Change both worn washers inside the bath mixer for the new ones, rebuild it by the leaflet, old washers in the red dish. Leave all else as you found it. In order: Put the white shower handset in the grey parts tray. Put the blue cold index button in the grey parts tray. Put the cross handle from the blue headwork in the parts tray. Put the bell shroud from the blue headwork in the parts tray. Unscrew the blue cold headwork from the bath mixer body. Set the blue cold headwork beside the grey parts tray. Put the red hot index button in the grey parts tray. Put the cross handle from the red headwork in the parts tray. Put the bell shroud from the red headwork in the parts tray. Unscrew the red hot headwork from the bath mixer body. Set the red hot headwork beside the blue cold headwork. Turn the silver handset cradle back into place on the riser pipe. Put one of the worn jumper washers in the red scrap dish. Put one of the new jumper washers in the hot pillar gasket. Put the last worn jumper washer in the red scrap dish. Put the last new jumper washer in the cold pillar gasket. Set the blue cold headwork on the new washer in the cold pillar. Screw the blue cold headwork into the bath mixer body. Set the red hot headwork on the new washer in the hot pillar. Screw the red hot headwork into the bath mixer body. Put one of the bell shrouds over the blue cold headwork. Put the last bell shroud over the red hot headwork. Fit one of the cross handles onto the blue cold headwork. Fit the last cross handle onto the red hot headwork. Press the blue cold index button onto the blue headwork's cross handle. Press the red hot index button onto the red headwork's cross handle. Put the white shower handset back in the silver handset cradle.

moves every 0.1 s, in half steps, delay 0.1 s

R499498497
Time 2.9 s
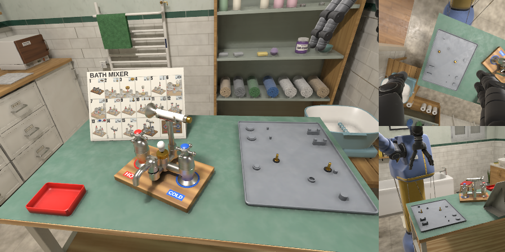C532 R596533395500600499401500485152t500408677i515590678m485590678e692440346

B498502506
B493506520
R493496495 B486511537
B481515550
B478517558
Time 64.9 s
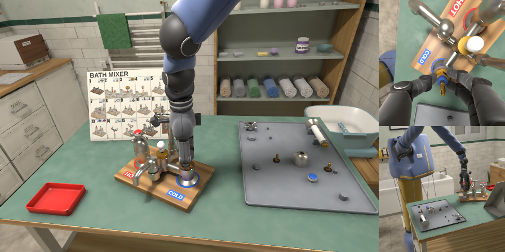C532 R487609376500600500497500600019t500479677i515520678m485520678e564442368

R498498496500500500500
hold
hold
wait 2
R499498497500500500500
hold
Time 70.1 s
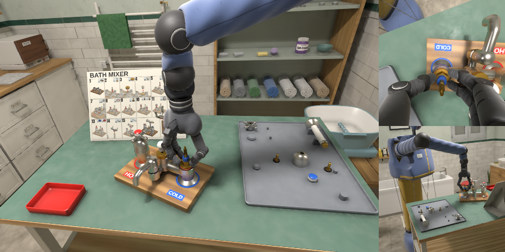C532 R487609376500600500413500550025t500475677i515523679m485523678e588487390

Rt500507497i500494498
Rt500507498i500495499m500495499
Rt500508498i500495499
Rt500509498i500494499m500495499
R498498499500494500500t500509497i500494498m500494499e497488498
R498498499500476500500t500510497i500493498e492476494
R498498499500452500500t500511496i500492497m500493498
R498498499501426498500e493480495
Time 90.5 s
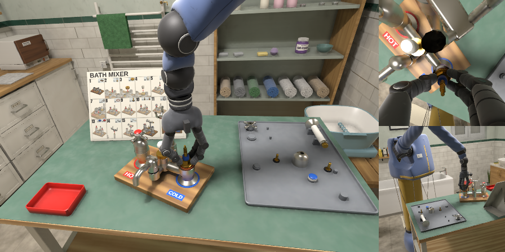C532 R487608376500600500591500541019t500479676i515520678m485520678e569447373

R497496501501402498500
R497496501501400498500
R497496501502404501500
R497496501502422501500e500500500
R497496501500446500500e518522520
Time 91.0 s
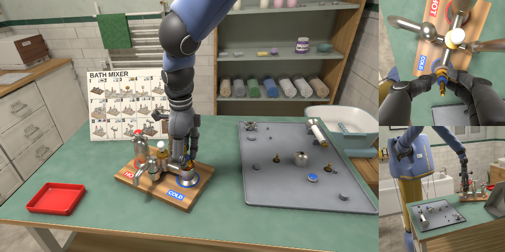C532 R487608376500600500522500598019t500479676i515520678m485520678e562440366

R497496501500472500500
hold
hold
R498496496500500500500
hold
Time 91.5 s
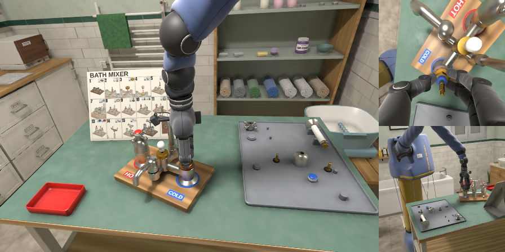C532 R487608376500600500496500600019t500478676i515519678m485520678e564442368

hold
hold
R499498497
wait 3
Rt500513496i500489496
R497496498500498500500t500506498i500495498m500495498e504512508
R496496499t500499500i500501500m500501500e510518514
R496498499502500501500t500498500i500502500m500502500e513522516
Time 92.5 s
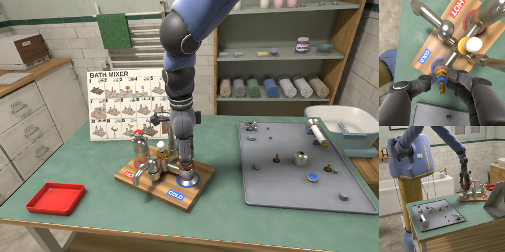C532 R487608376500600499495501600019t500478676i515520678m485520678e565442369

R496498499502508501500t500497500i500503500m500503500e518526520
R497498498500526500500t500497500i500505500m500505500e534548536
R501500498500548500500t500495500i500507500m500507500e550574551
R503500499500570500500i500505500m500505500e549578549
R501498498500588500500t500498500
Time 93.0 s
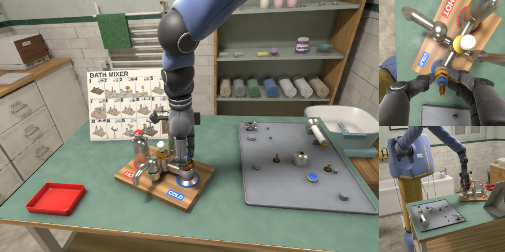C532 R487608376500600500515500599029t500473676i515525678m485525678e573452376

R498496496500596500500
R496496495500596500500
R498498496500596500500e511534515
R498500499500598500500
R499498497500598500500
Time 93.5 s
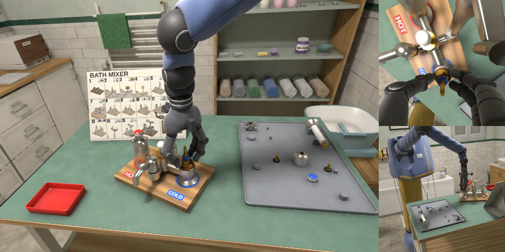C532 R487608376500600500580501559034t500471676i515527678m485528678e580464383

R501500498500596500500e511532512
R499498497500596500500
R498498496500596500500
R499498497500596500500e512532511
R499498497500596500500
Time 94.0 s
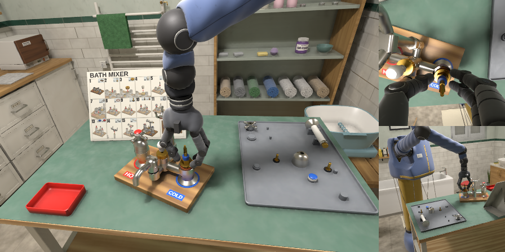C532 R487608376500600500593500463034t500471676i515527678m485528678e584472386

R499498497500596500500e504528508
R498498496500594500500e501510503
R499498497500588500500
R499496497500586500500
R499498497500592500500e509526508
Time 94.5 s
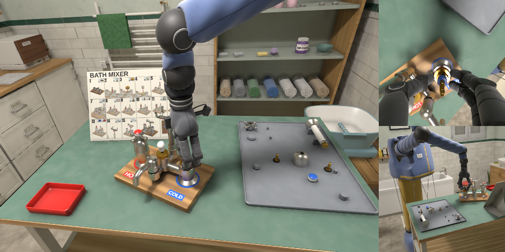C532 R487608376500600500530500405034t500471676i515527678m485528678e586477387

R499498497500596500500
R498498496500596500500
R499500497500596500500e505528506
R498498499500596500500
R499498497500596500500
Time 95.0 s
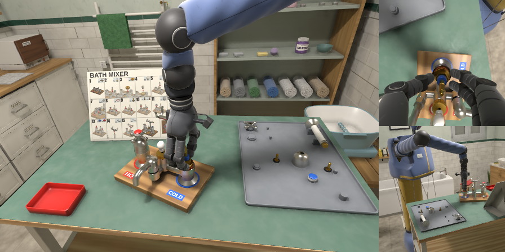C532 R487608376500600500444500417034t500471676i515527678m485528678e588484389

R499498497500598500500e505528506
R499498497500598500500
R498498496500596500500e508524506
R499498497500596500500
R498496499500588500500e503512502
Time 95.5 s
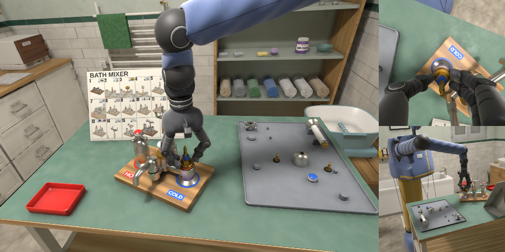C532 R487608376500600500400500495034t500471676i515527678m485528678e589491391

R498498496500568500500e495478497
R498496496502544501500e493460493
R498496496502520501500
hold
hold
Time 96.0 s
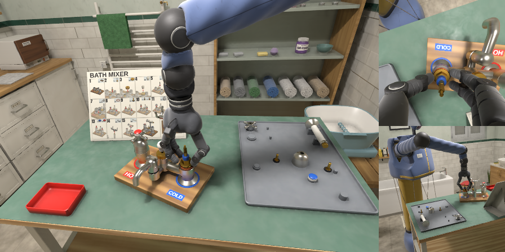C532 R486608376500600500412500547034t500471676i515527678m485528678e588486390

R500498500500500500500
hold
Rt500506500i500493500m500493500
Rt500512500i500488500m500488500
Rt500508500i500492500m500492500
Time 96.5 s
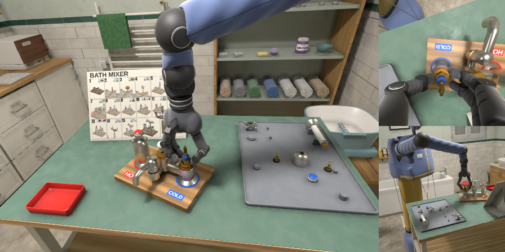C532 R487608376500600500412500547032t500472676i515526678m485526678e588487390

R499498497t500505499i500497499m500497499
Rt500507497i500496498m500497498
Rt500508497i500495498m500496498
R498500499500494500500t500510497i500493498m500493498e495488497
R498498499500476500500t500511497i500492498e490474493
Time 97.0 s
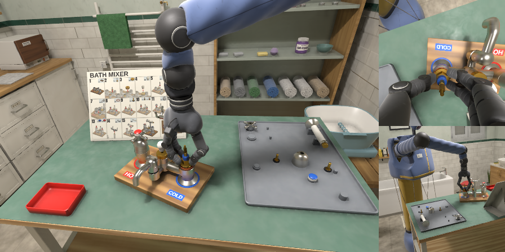C532 R487608376500600500412500547020t500477677i515520678m485520678e589487390

R498498499500452500500m500492498
R498500499500426500500t500512496i500491497e492480494
R498500499501408498500t500513496m500491497
R498498499503402499500
R498498499502400501500t500514495i500489496m500490496e493476493
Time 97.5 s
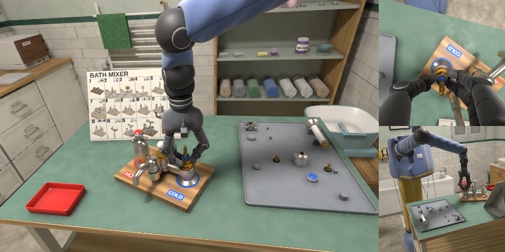C532 R487608376500600500401500488020t500478677i515520678m485519678e586479388

R498498499500400500500
R497498498501402498500t500515494i500488496m500489496
R497498498503402499500e487474491
R497498498502400501500
R498498499500400500500e486472488
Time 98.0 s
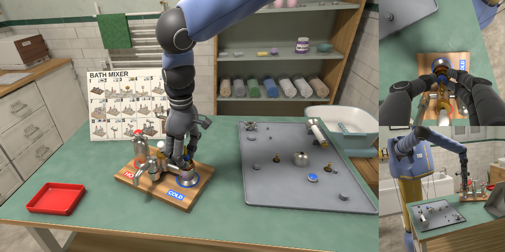C532 R487608376500600500450500413019t500478677i515520678m485520678e584472386

R498498499501402498500
R498498496503402499500
R498498496503400499500e486472488
R499498497502402501500e483468486
R498498499502402501500
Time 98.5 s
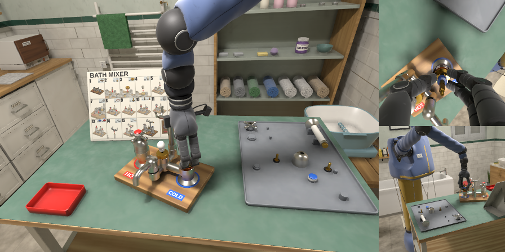C532 R487608376500600500540499408019t500478677i515520678m485520678e580464382

R498498499503402499500
R498498499503402499500e480472484
R498498499502402501500
R498498499502404501500e483472483
R498498499502404501500
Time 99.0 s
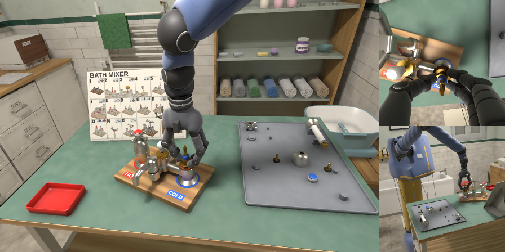C532 R487608376500600500597500477019t500479677i515520678m485520678e575455378

R498498499503402499500
R498498499500402500500e476474481
R497498501500402500500
R497498501502402501500
R497498501502402501500e476474478
